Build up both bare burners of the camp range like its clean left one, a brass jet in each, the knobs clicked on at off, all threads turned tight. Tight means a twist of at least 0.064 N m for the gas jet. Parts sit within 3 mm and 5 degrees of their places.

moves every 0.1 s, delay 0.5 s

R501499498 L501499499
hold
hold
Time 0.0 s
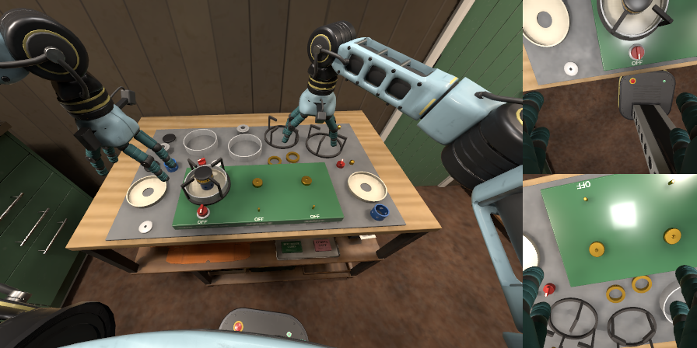C551 R535586354500600500401500512112t519434631i519566631m481566631r481434631e579542292 L436575316500600500599500488112t519566631i519434631m481434631r481566631e388514256

R501500499
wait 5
R502499497 Lt500499500i500501500m500501500r500499500
R508499491 Lt500488500i500512500m500512500r500488500
R517500483
R528500472 Lt500489500i500511500m500511500r500489500
R537501462 Lt500489500i500511500m500511500r500489500
R543501454 Lt500489497i500511499m500511499r500489499
R545502450 Lt500489493i500511495m500511495r500489495
R545503448 Lt500486485i500511488m500511488r500489488
R544505447 L500500498t500485484i500517482m500517482r500483482
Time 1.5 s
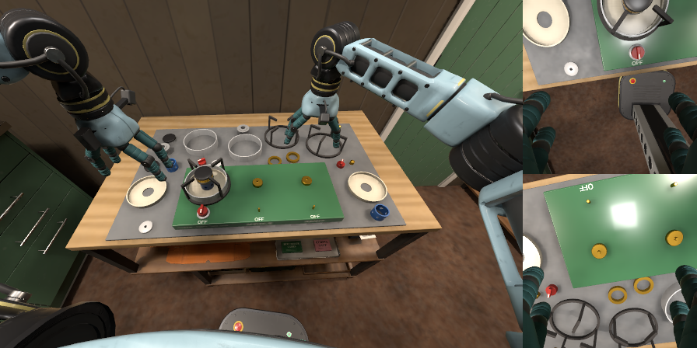C551 R539586350500600500401500512112t519434631i519566631m481566631r481434631e587542289 L436575316500600500599500488095t519555631i519444631m481444631r481556631e388514256

R543506446 Lt500492498i500511499m500511499r500489499
R542506445 Lt500500499i500503495m500503495r500497495
R541507444 Lt500499498i500502497m500502497r500498497
R540508444 Lt500490493i500513493m500513493r500487493
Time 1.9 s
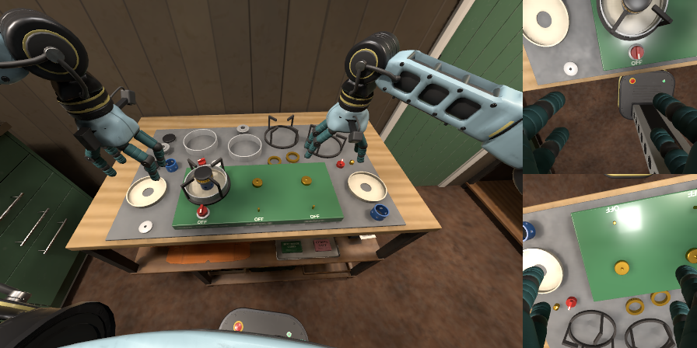C551 R553587335500600501401500512112t519434631i519566631m481566631r481434631e607544277 L436575316500600500599500488069t519542627i519456629m481456629r481544629e388514256

R538509443 Lt500497496i500502495m500502495r500498495
R537510443 Lt500497498i500505497m500505497r500495497
R536510442 Lt500492494i500513492m500513492r500487492
R535511441 Lt500499499i500501499m500501499r500499499
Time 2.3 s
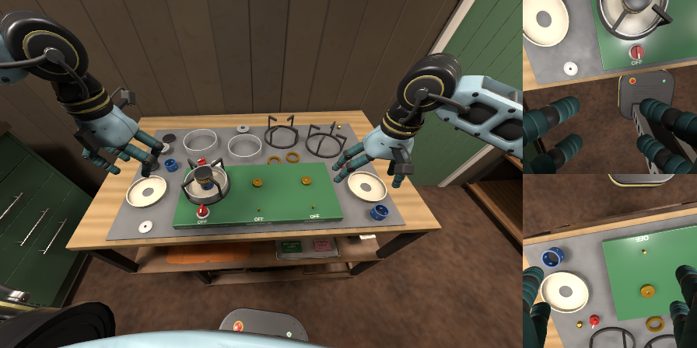C551 R568589316500600501401500512112t519434631i519566631m481566631r481434631e621547258 L436575316500600500599500488048t519532619i519468620m481468620r481532620e388514257

R533512441 Lt500504500i500495499m500495499r500505499
R531512444e489506424 Li500491501m500491501r500509501
R521508462 Lt500504501
R511504481
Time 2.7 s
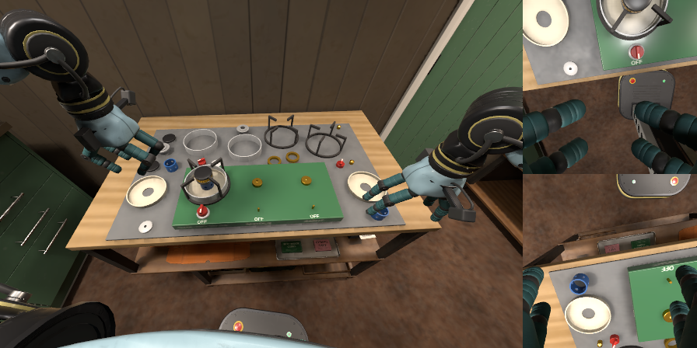C551 R581592296500600501401500512112t519434631i519566631m481566631r481434631e629549233 L436575316500600500599500488036t519526613i519474614m481474614r481526614e388514257

R503501495
hold
hold
hold
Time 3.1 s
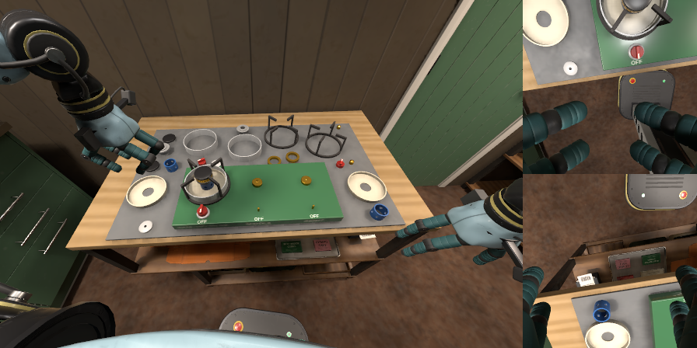C551 R593596277500600501401500512112t519434631i519566631m481566631r481434631e626550206 L436575316500600500599500488038t519528612i519473613m481473613r481527613e388514257

hold
hold
hold
R500499499 L499499499
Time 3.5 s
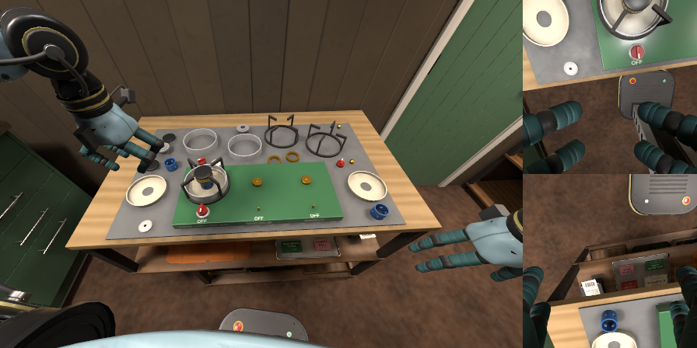C551 R594597274500600500401500512112t519434631i519566631m481566631r481434631e626550205 L436574316500600500599500488040t519528612i519472613m481472613r481528613e388513257

L499499498
hold
hold
hold
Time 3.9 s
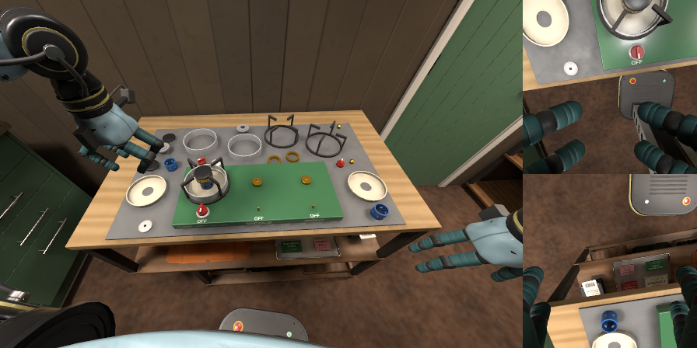C551 R594597274500600500401500512112t519434631i519566631m481566631r481434631e626550205 L436574316500600500599500488040t519528612i519472613m481472613r481528613e388513257

hold
L496506500501504500500
L491514500502509500500
L486527500504514499500
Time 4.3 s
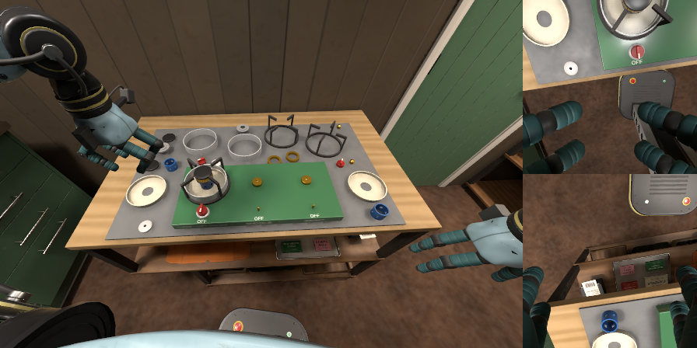C551 R594596274500600500401500512112t519434631i519566631m481566631r481434631e626550205 L436574316500600500599500488040t519528612i519472613m481472613r481528613e388514257

L481538500505518499500
L479548500505520499500e478541492
L478553501505521499500e481540490
L479555501505522498500e488528489
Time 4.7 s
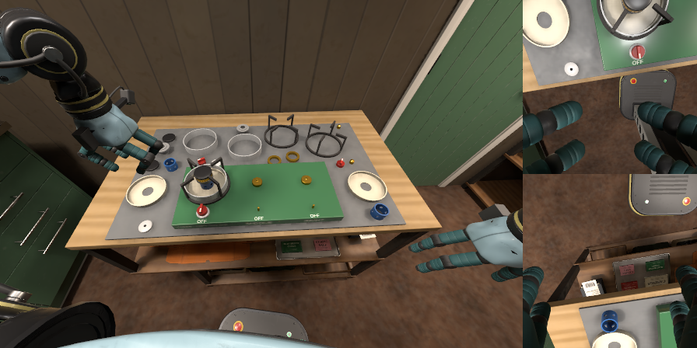C551 R594596274500600500401500512112t519434631i519566631m481566631r481434631e625550205 L435576316500600501599500484040t519528612i519472613m481472613r481528613e386515257

Re500503501 L480556501505522498500e494513489
L480556500505522498500
L479556500505521498500
L478555501505521497500
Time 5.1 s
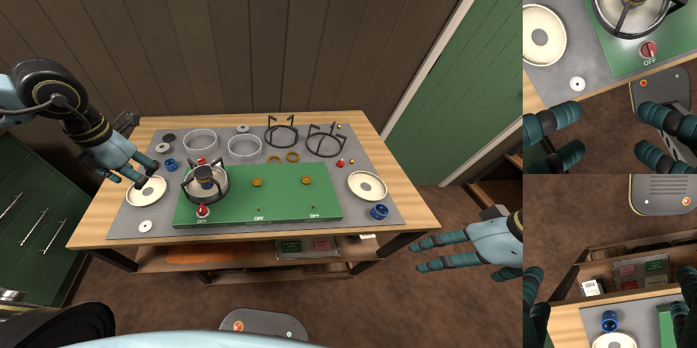C551 R594597274500600500401500512112t519434631i519566631m481566631r481434631e626550205 L428593317503600506592500462040t519528612i519472613m481472613r481528613e379530254

L477555501505521497500
L478554501504520497500
L480552501504518497500
L485544500503514498500
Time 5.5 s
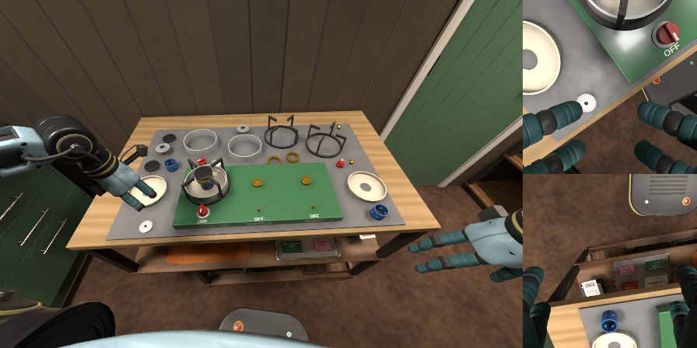C551 R594597274500600500401500512112t519434631i519566631m481566631r481434631e626551205 L421613318508599510579499438040t519528612i519472613m481472613r481528613e377534251

L490535500502509499500
L494521499
hold
hold
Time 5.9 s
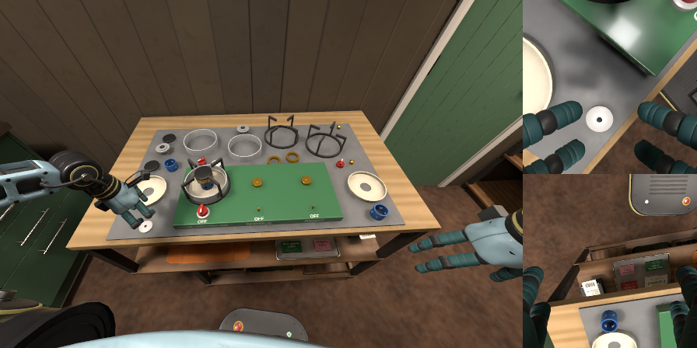C551 R594597274500600500401500512112t519434631i519566631m481566631r481434631e626551205 L414632319516598511561499421040t519528612i519472613m481472613r481528613e376541253

hold
hold
hold
L501499500
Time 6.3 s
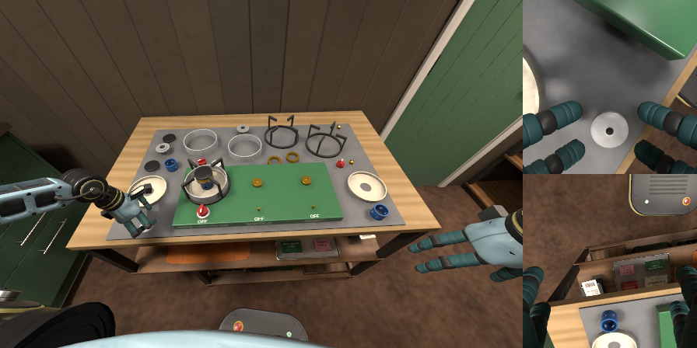C551 R594597274500600500401500512112t519434631i519566631m481566631r481434631e626551205 L411642319518598511554499416040t519528612i519472613m481472613r481528613e376547254

hold
hold
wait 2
Le499502497
hold
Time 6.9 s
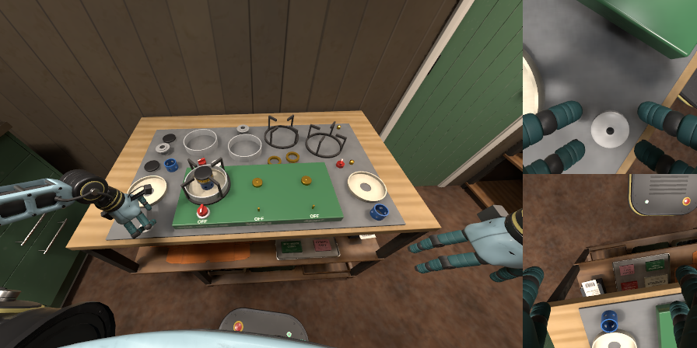C551 R594597274500600500401500512112t519434631i519566631m481566631r481434631e626551205 L411642319517598511554500416040t519528612i519472613m481472613r481528613e376547254

L500499499e498508496
L500499499500501500500e498507495
Le498507496
L500500499
hold
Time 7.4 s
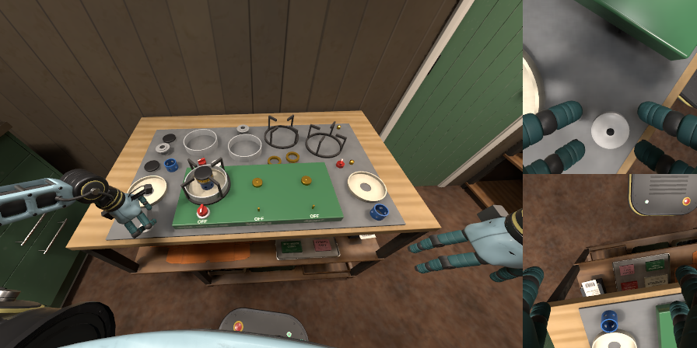C551 R594597274500600500401500512112t519434631i519566631m481566631r481434631e626551205 L411642319517598511554500416040t519528612i519472613m481472613r481528613e376547253

hold
hold
hold
hold
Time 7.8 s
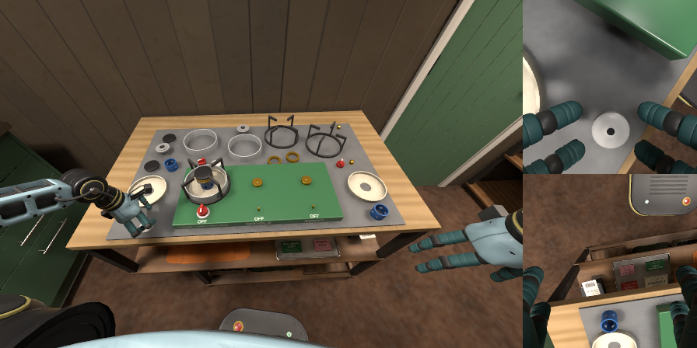C551 R594597274500600500401500512112t519434631i519566631m481566631r481434631e626551205 L411641319518598511554500416040t519528612i519472613m481472613r481528613e376549252

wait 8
L501508499
L501516498501500500500
L501521498
L500520499
L500513499
hold
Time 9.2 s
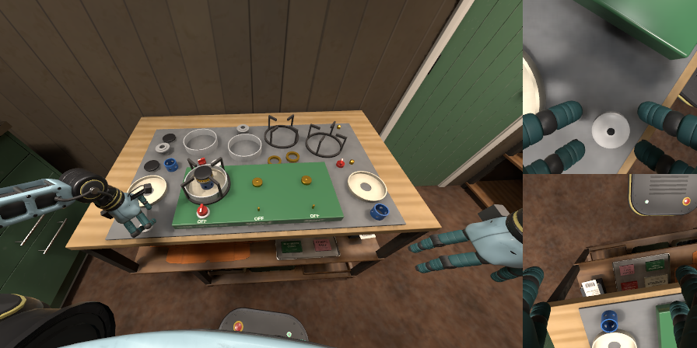C551 R594597274500600500401500512112t519434631i519566631m481566631r481434631e626551205 L411642319518598511554500416040t519528612i519472613m481472613r481528613e375550252

hold
hold
hold
hold
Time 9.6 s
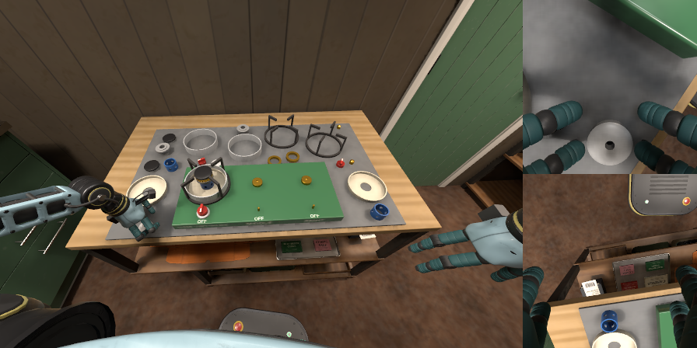C551 R594597274500600500401500512112t519434631i519566631m481566631r481434631e626551205 L411649319518598511554500416040t519528612i519472613m481472613r481528613e376553254

L500500499
L500501499
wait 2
Lt500497497i500503497m500503497r500497497
Lt500491497i500509497m500509497r500491497
Lt500491497i500509497m500509497r500491497
Lt500499500i500502500m500502500r500498500
Lt500502500i500500499m500502499r500498499
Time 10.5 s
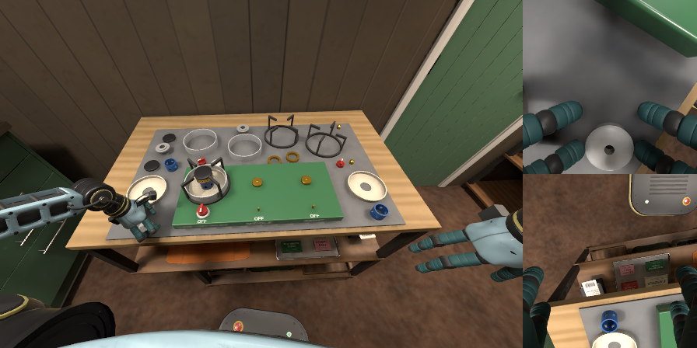C551 R594597274500600500401500512112t519434631i519566631m481566631r481434631e626551205 L411649319517598512554500416040t519528612i519472613m481472612r481528612e376554254

Li500499500
hold
hold
L500500499
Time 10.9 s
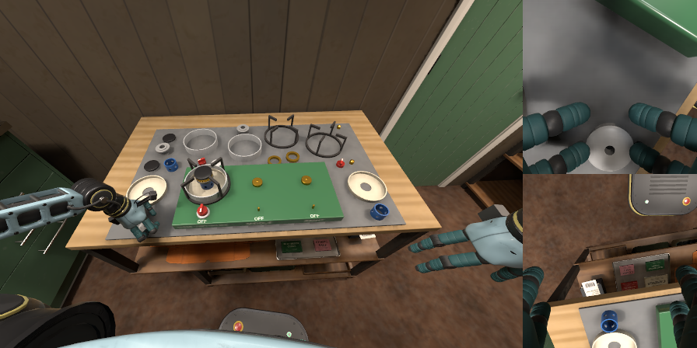C551 R594597274500600500401500512112t519434631i519566631m481566631r481434631e626551205 L411649319517598512554501416025t519520609i519479610m481477610r481523610e376554254

hold
hold
Lt500496498i500504497m500506497r500494497
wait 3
Li500501500
hold
hold
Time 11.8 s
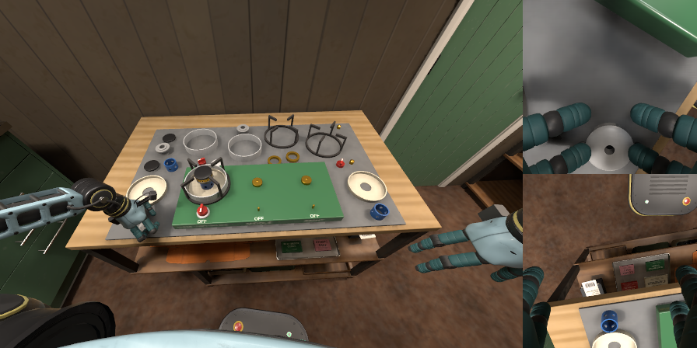C551 R594597274500600500401500512112t519434631i519566631m481566631r481434631e626551205 L411649319517598512554500416024t519520608i519480608m481477609r481522609e376554254

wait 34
L500495499
L500490499
L501481500
L503473500t500499499i500501499m500506497r500494497
L511462501i500502499m500507496r500493496
L521455501t500498499r500492496
L535456502499500500500i500502499m500508496
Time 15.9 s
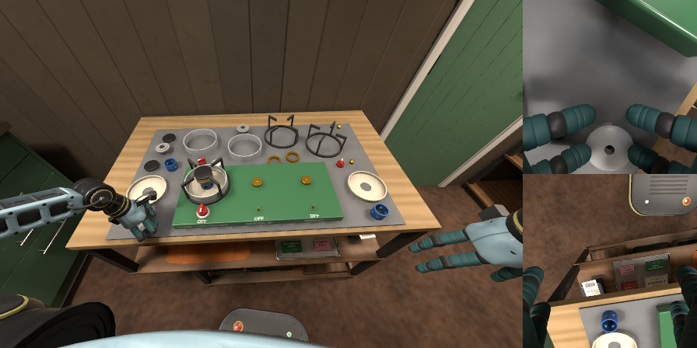C551 R594597274500600500401500512112t519434631i519566631m481566631r481434631e626551205 L411648319517598512554500416021t519519608i519482607m481478609r481522609e376553253

L547462502t500498499i500502499m500509495r500491495
L556472504i500502499
L561479504t500498499i500503499m500510494r500490495
L563486505i500503499m500511494r500489494
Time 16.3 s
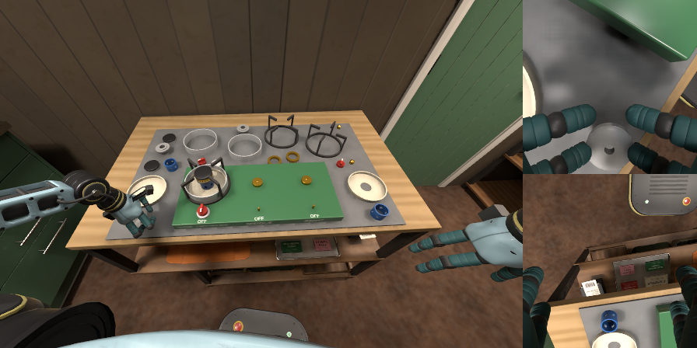C551 R594597274500600500401500512112t519434631i519566631m481566631r481434631e626551205 L415636319517598512554501416019t519518607i519483606m481478609r481522609e376548251

L564491504t500498498i500502498m500512493
L565495505i500502498r500488493
L566498504i500501499
L566500504t500499499i500500501m500511494r500489494e539538544
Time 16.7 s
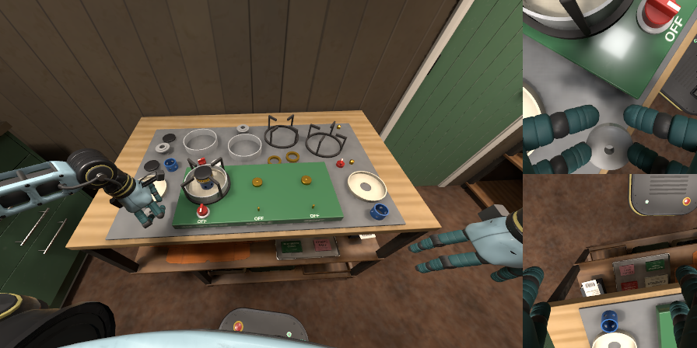C551 R594597274500600500401500512112t519434631i519566631m481566631r481434631e626551205 L433625321517598511554500416015t519517607i519486605m481478609r481522609e376554257

L565501504t500500499i500498501m500510494r500490494
L565502504r500491495
L564504504t500501500i500498501m500509495
L563507503
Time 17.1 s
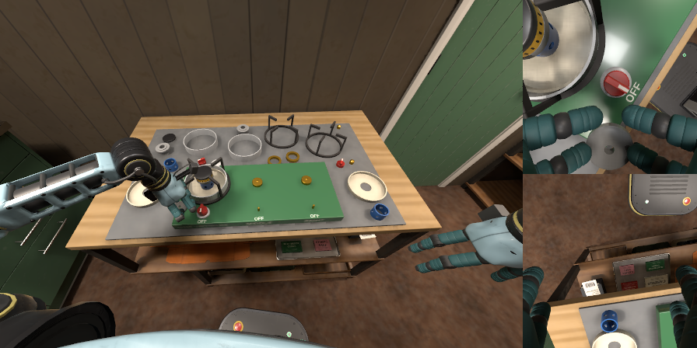C551 R594597274500600500401500512112t519434631i519566631m481566631r481434631e626551205 L453623322517598511554500416012t519516607i519488604m481478609r481522609e385572271

L558510503t500499499i500500501m500510494
L546515502i500501499m500511494r500489494
L532518501i500502499
L516514500
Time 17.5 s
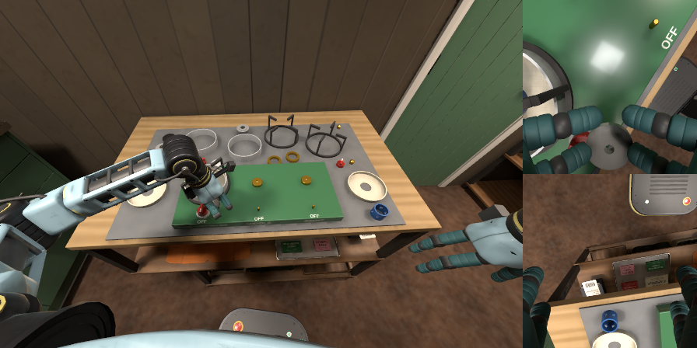C551 R594597274500600500401500512112t519434631i519566631m481566631r481434631e626551205 L477623324517598510554500416014t519516607i519486605m481478609r481522609e402582286

Li500501500
Li500499500m500510494r500490494
hold
Li500499501r500491495
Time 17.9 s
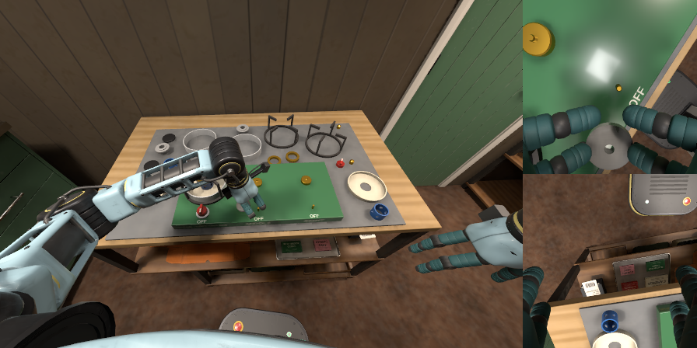C551 R594597274500600500401500512112t519434631i519566631m481566631r481434631e625551205 L496628325517598511554500416014t519516607i519486605m481478609r481522609e417587293

hold
hold
hold
L498500499
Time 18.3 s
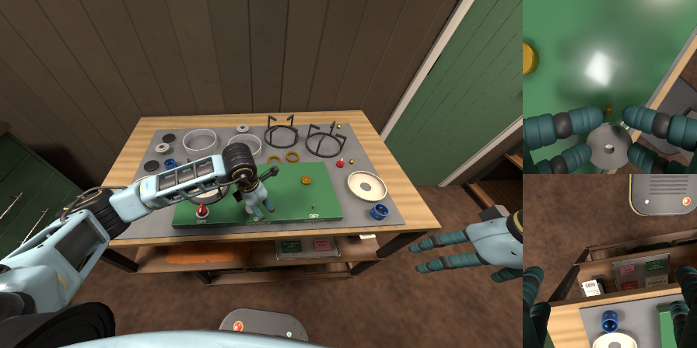C551 R594597274500600500401500512112t519434631i519566631m481566631r481434631e625551205 L499630325517598511554500416013t519516607i519487605m481478609r481522609e419588293

Lm500509495
hold
Lt500500499
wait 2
L504502503m500510494
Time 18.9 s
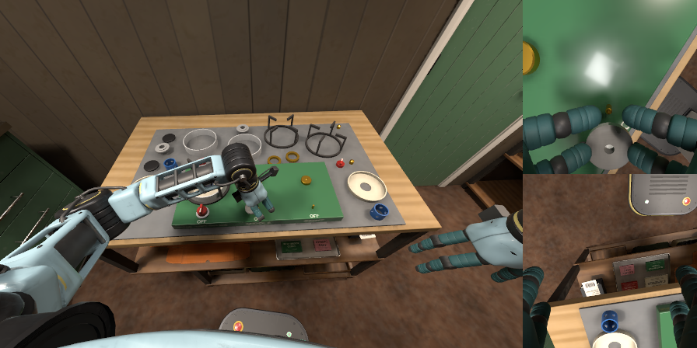C551 R594597274500600500401500512112t519434631i519566631m481566631r481434631e625551205 L499630325517598511554500416014t519516607i519486605m481478609r481522609e418588293

L510505507t500499499i500501499r500490494
L513509509m500511494r500489494
L513511508
L508512505
L503513502r500490494
L500512499m500510494
L499511499
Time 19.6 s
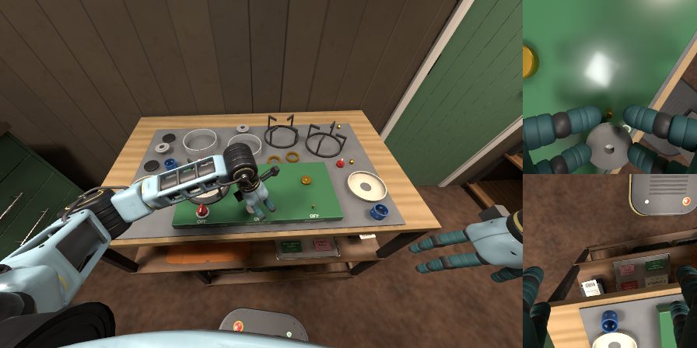C551 R594597274500600500401500512112t519434631i519566631m481566631r481434631e625551205 L501632327517598511554500416014t519517607i519487605m481478609r481522609e422588294

L499510499i500499500
L499509500
hold
L499502499
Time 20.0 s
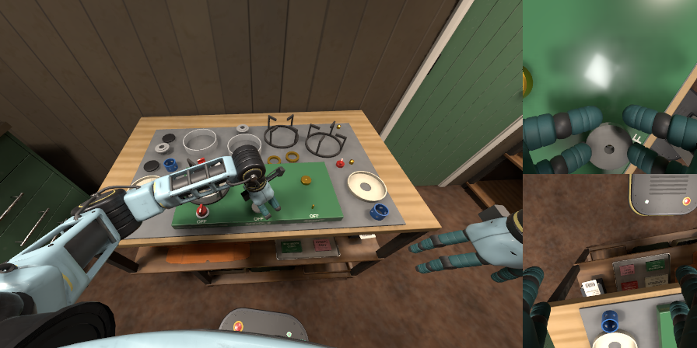C551 R594597274500600500401500512112t519434631i519566631m481566631r481434631e625551205 L504636329517598511554500416013t519516607i519487605m481478609r481522609e424590294

Li500501500
Lm500511494
Lt500499499r500489494
hold
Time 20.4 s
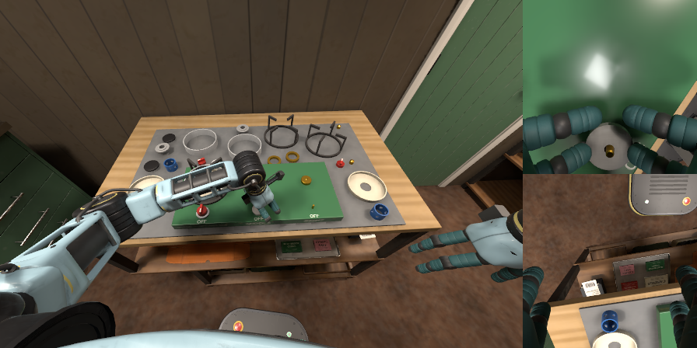C551 R594597274500600500401500512112t519434631i519566631m481566631r481434631e625551205 L504640329517598511554500416014t519516607i519486605m481478609r481522609e424591293

Lt500502500i500497502m500507496r500493496
Lt500507503i500491505m500501500r500499500
Lt500510504i500487506m500496502r500504502
Li500488505m500495502r500505502
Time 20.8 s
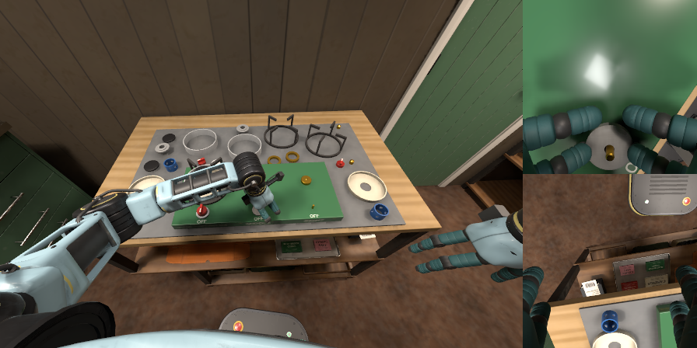C551 R594597274500600500401500512112t519434631i519566631m481566631r481434631e625551205 L504640329517598511554500416013t519516607i519487605m481478609r481522609e424591293

Lt500505502r500505502
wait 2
L500498500500499501500
L506492502499498502500
L515485506497495504500
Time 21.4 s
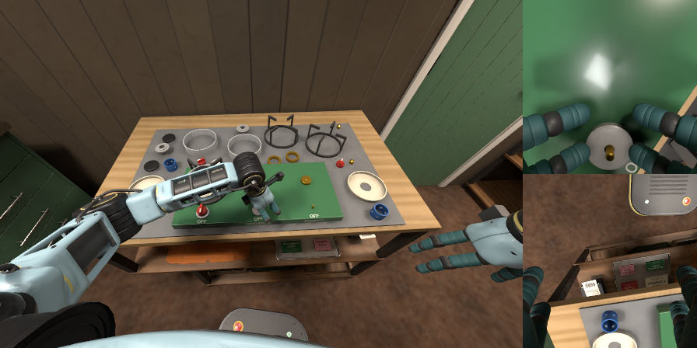C551 R594597274500600500401500512112t519434631i519566631m481566631r481434631e625551205 L504640329517598511554500416034t519526611i519475611m481475611r481525611e424591293

L529481514495491507500
L541481519493486510500
L545484520492486510500
L540487516492487509500
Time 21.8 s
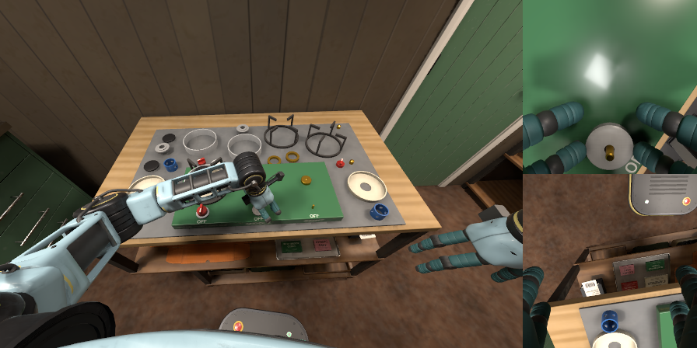C551 R594597274500600500401500512112t519434631i519566631m481566631r481434631e625551205 L504640329516598511555500416038t519527611i519473611m481473611r481527611e425590294

L525491510496492506500
hold
L501498500501499500500
hold
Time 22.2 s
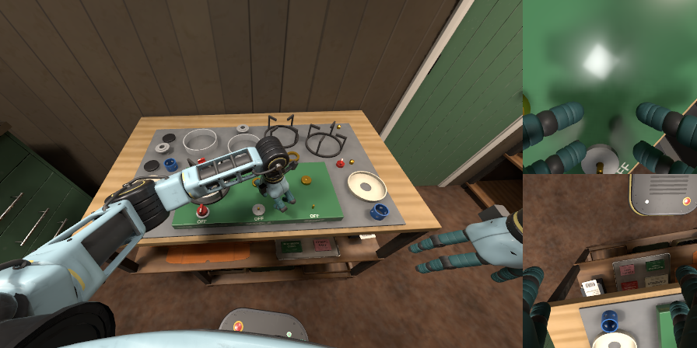C551 R594597274500600500401500512112t519434631i519566631m481566631r481434631e625551205 L518633336503600502567499426038t519527611i519473611m481473611r481527611e445585300

hold
B501499499
B505492495
B513479488
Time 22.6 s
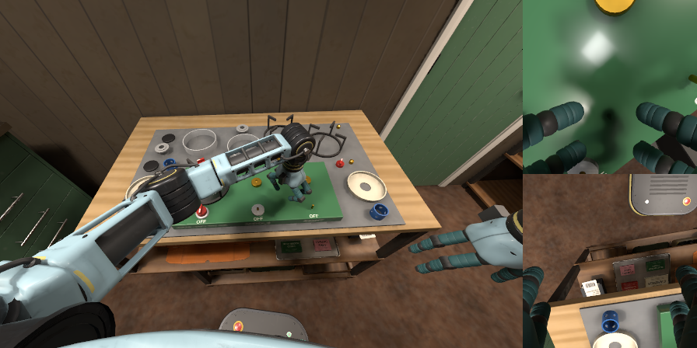C551 R594597274500600500401500512112t519434631i519566631m481566631r481434631e625551205 L523632338499600500571500430038t519527611i519473611m481473611r481527611e456580301

B521468481
B524464478
B520469481
B512481488
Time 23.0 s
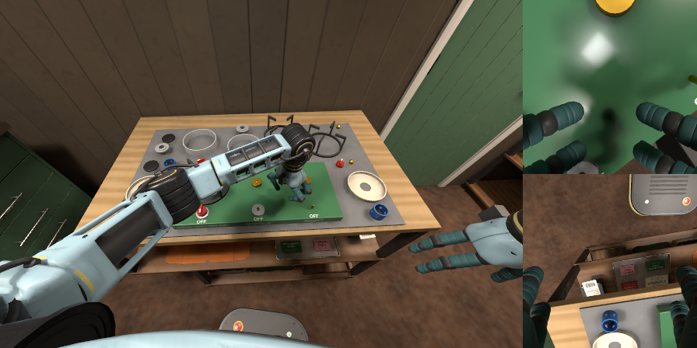C551 R594596274500600500401500512112t519434631i519566631m481566631r481434631e626551205 L523632338500600500571500430038t519527611i519473611m481473611r481527611e457581301

B507490493
B510487491
B519477484
R506503504499500501500 B525468478
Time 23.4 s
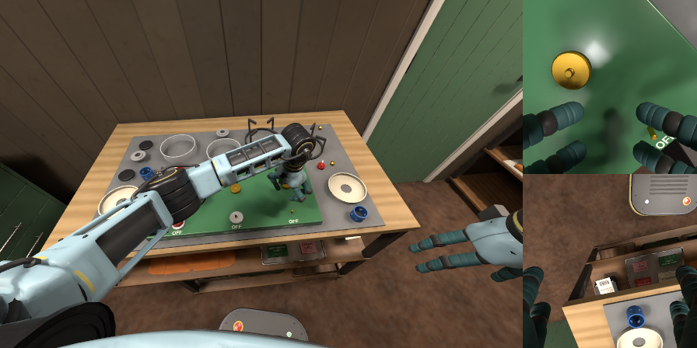C551 R594598274499600499401499512112t519434631i519566631m481566631r481434631e623551204 L522632337499600500571501430038t519527611i519473611m481473611r481527611e454580300

B525468478
B519475483
B510488491
R489494492 B508491493
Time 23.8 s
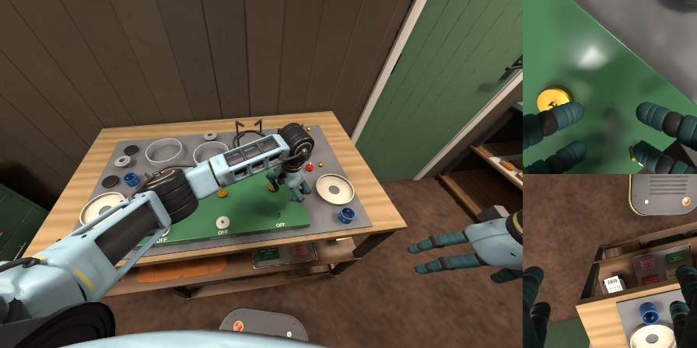C550 R595595274501600501401501512112t519434631i519566631m481566631r481434631e629551207 L524631338501600501571500430038t519527611i519473611m481473611r481527611e460581303

B515484488
B525474481
B529469477
B525472480
